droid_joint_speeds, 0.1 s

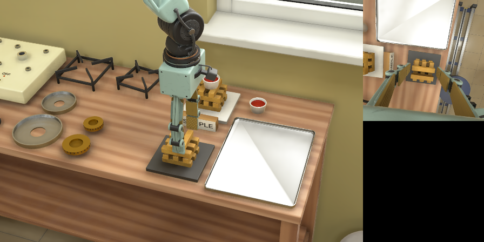R joints -50 41 110 0 29 50, 490 558 97, 0 0 -100, 0 -100 0, 94. Torso joints 157. Base. Camera 960 -603 1131, -30 73 -62, 94 35 -4

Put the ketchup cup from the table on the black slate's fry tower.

[0.00, -0.04, 0.00, 0.00, 0.04, 0.00, 0.46, 0.000, 0.000, 0.000, 0.00]
